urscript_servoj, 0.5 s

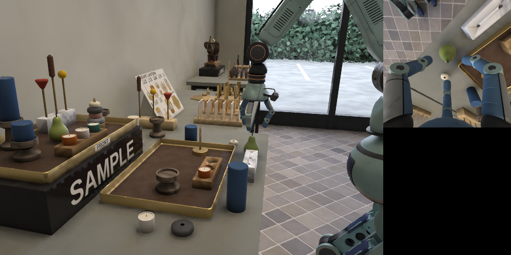R joints -11 16 121 -3 35 -17, 383 77 118, 1 0 -100, 87 50 1, 67, tips 0 -41 147, 36 21 147, -36 21 147. Torso joints 261. Base. Camera 74 1124 428, 45 -84 -29, -88 -47 1
servoj([-0.1911, 0.2757, 2.1073, -0.0493, 0.6044, -0.2953])
rq_move(135)
set_thumb([0.000, -0.041, 0.147])
set_index([0.036, 0.021, 0.147])
set_middle([-0.036, 0.021, 0.147])
set_torso([0.261])
set_base([0.000, 0.000, 0.0000])

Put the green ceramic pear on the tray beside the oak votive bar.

servoj([-0.1983, 0.4186, 2.1234, -0.0789, 0.4525, -0.2575])
